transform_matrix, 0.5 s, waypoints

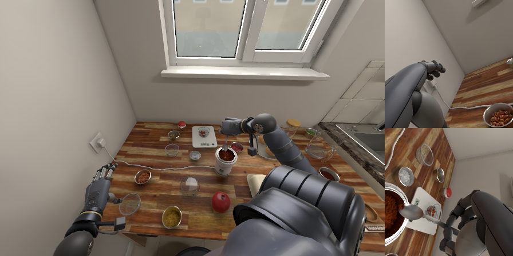R 390 -474 232, 34 -46 -82, 81 59 1, 0, tips 18 36 106, 19 54 108, 7 44 65, -10 42 58, -21 41 53. L 497 44 173, 54 -37 -76, -73 24 -64, 96, tips 15 23 117, 21 -117 117, 4 -117 118, -13 -118 115, -27 -112 97. Base. Head -37 41. Camera 118 -50 682, 60 -45 -66, -60 -80 0
right matrix: -0.482 0.806 0.343 0.390 0.665 0.592 -0.456 -0.474 -0.570 0.009 -0.821 0.232; gripper: 0.000; thumb: 0.018 0.036 0.106; index: 0.019 0.054 0.108; middle: 0.007 0.044 0.065; ring: -0.010 0.042 0.058; little: -0.021 0.041 0.053
left matrix: -0.420 -0.732 0.536 0.497 -0.897 0.244 -0.369 0.044 0.140 -0.636 -0.759 0.173; gripper: 0.096; thumb: 0.015 0.023 0.117; index: 0.021 -0.117 0.117; middle: 0.004 -0.117 0.118; ring: -0.013 -0.118 0.115; little: -0.027 -0.112 0.097
base: 0.000 0.000 0.000
head: -0.640 0.717

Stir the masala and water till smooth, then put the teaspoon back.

right matrix: -0.647 0.613 0.453 0.398 0.494 0.790 -0.364 -0.457 -0.581 -0.012 -0.814 0.222; thumb: 0.017 0.040 0.104; index: 0.020 0.049 0.105; ring: -0.010 0.042 0.059
left matrix: -0.420 -0.732 0.536 0.497 -0.897 0.244 -0.369 0.044 0.139 -0.636 -0.759 0.173; little: -0.028 -0.114 0.095
